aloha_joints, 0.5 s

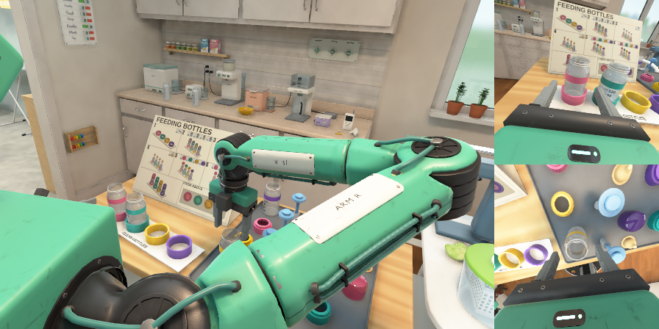R joints 119 52 -116 123 -77 79 -91, 476 -232 131, 1 0 -100, -40 -91 0, 72. L joints 38 63 -70 131 147 41 92, 555 187 72, 91 -40 -9, -41 -91 -1, 76. Torso joints 617. Base. Camera -109 -344 585, 90 13 -42, 17 -98 6
[0.665, 1.104, -1.215, 2.291, 2.570, 0.723, 1.606, 0.69, 2.069, 0.910, -2.021, 2.143, -1.349, 1.370, -1.582, 0.66, 0.617, 0.000, 0.000, 0.000]

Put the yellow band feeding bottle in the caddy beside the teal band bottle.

[0.663, 1.103, -1.215, 2.290, 2.568, 0.723, 1.607, 0.69, 1.990, 0.898, -2.074, 2.151, -1.449, 1.290, -1.554, 0.66, 0.618, 0.000, 0.000, 0.000]
